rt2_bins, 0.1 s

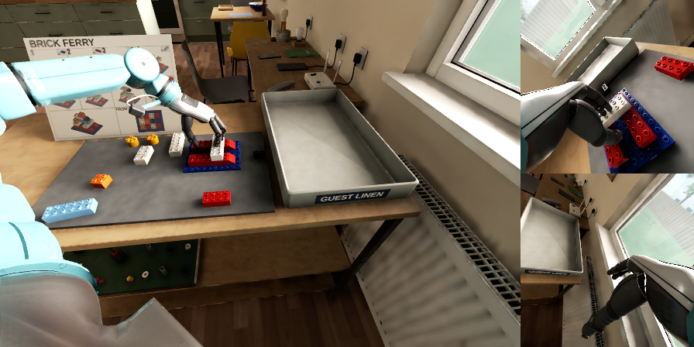R 464 -116 350, 0 0 -100, 100 0 0, 96, tips 15 -12 123, 21 106 124, 4 106 125. L 504 439 68, 3 -2 -100, -62 78 -4, 41, tips 15 -19 125, 21 -74 125, 4 -75 124. Base. Camera 194 44 427, 58 40 -71, 56 -83 0

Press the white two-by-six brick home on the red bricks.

0 128 128 128 128 128 128 0 128 128 128 128 128 128 128 128 128 129 127 134 128 128 128 139 128 128 128 128 128 128 128 128 128 128 128 128
